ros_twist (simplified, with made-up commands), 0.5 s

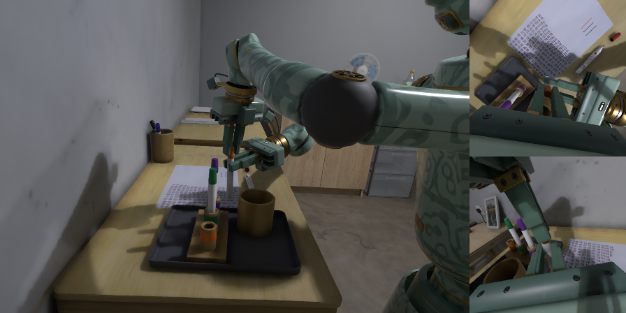R 623 99 115, 66 72 -20, 74 -68 0, 14. L 624 101 155, 12 -10 -99, -65 -76 0, 14. Base. Camera 454 729 358, 23 -92 -32, -96 -27 6

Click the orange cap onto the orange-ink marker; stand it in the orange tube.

right_twist: {linear: {x: 0.000, y: 0.000, z: 0.000}, angular: {x: 0.00, y: 0.00, z: 0.00}}
right_gripper: {position: 0.000}
left_twist: {linear: {x: -0.001, y: 0.000, z: 0.016}, angular: {x: 0.00, y: 0.00, z: 0.00}}
left_gripper: {position: 0.000}
cmd_vel: {linear: {x: 0.000, y: 0.000}, angular: {z: 0.000}}
